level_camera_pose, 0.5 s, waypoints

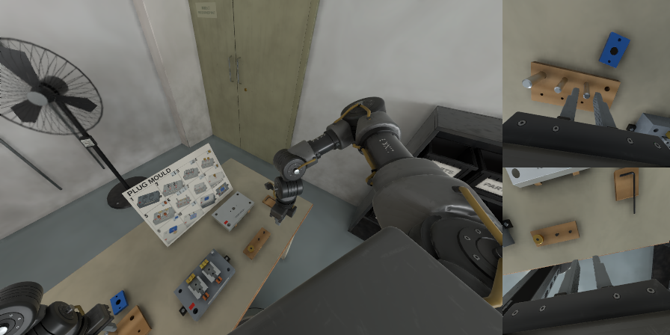R 118 622 348, 0 100 0, 62 0 79, 25. L -431 696 18, 0 100 0, 63 0 78, 28. Base. Camera 770, 0 69 72, 100 0 0
R530656337500600500562500579025 L392674254500600500563500578028 B500500500

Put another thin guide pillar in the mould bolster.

L392675255500600500563500577000
